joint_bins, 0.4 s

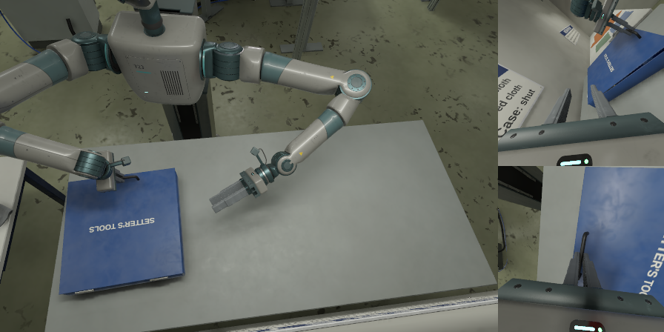R joints 108 31 -116 122 111 -73 -23, 428 -138 994, -27 -6 -96, 93 23 -27, 10. L joints 112 81 -132 128 25 12 6, 545 238 1114, 54 -82 -19, -66 -27 -70, 49. Torso joints 747. Base. Camera 874 332 2045, -45 1 -89, -6 100 4

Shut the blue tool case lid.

124 127 127 125 128 128 126 13 128 128 128 128 128 128 128 98 128 128 128 128
